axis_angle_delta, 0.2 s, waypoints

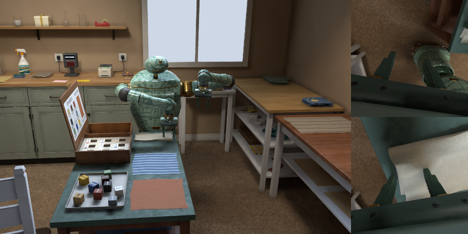R 491 72 19, 0 -2 -100, 0 -100 2, 55. L 433 305 191, -1 0 -100, -17 -98 0, 56. Base. Camera 2429 -72 834, -94 9 -33, 9 100 1

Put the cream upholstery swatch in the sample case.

right position: 0.0 0.0 -0.3; rotation: 0.35 -0.33 -0.88 0.4
base: 0.0 0.0 0.0
